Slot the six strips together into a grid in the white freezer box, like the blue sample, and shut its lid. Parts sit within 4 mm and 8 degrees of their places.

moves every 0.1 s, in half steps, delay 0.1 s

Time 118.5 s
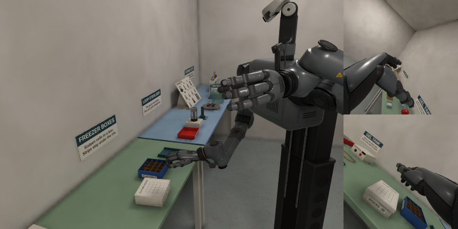C520 R492663489443582503418442505000t567595580i527581605m506585611r484579606e593630558 L526539372402517506510524597096t517513622i529394623m506393625r482393621e653569366

hold
hold
hold
hold
hold
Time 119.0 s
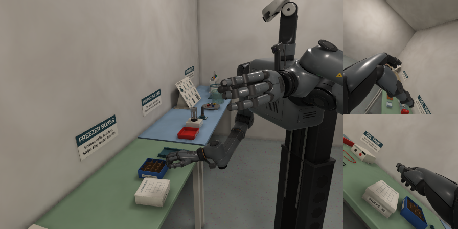C520 R492663489443582503418442505000t567595580i527581605m506585611r484579606e593630558 L526539372402517506510524597096t517513622i529394623m506393625r482393621e653569366

hold
hold
hold
hold
hold
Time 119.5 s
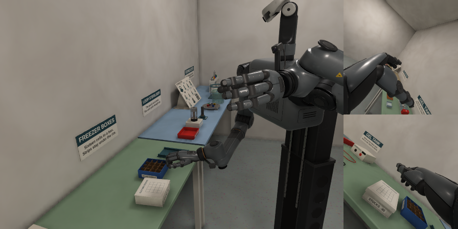C520 R492663489443582503418442505000t567595580i527581605m506585611r484579606e593630558 L526539372402517506510524597096t517513622i529394623m506393625r482393621e653569366

done
